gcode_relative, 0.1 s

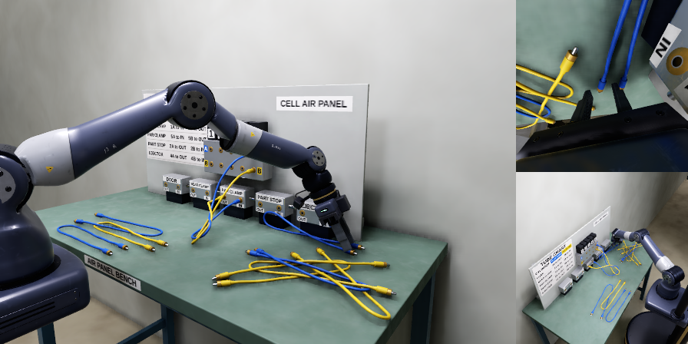R 684 -365 30, 14 -45 -88, 95 31 -1, 38. Base. Camera -146 -756 390, 76 62 -20, 63 -77 -1

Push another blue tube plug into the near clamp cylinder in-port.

G91 G1 X0.1 Y-0.1 Z-4.4 A-0.2 B-0.1 C0.0 S37.7
